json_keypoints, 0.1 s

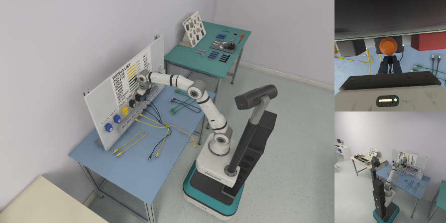R 688 48 211, 11 0 -99, 0 -100 0, 13. Base. Camera -20 948 1254, 34 -60 -72, -87 -49 0
{"arm": {"points": [674.7, 47.7, 330.2, 688.4, 64.4, 211.0, 688.4, 31.4, 211.0]}, "base": [0.0, 0.0, 0.000]}

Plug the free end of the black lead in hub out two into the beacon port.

{"arm": {"points": [646.8, 46.9, 329.5, 677.0, 57.1, 213.4, 677.1, 37.0, 213.4]}, "base": [-0.1, 0.0, 0.000]}
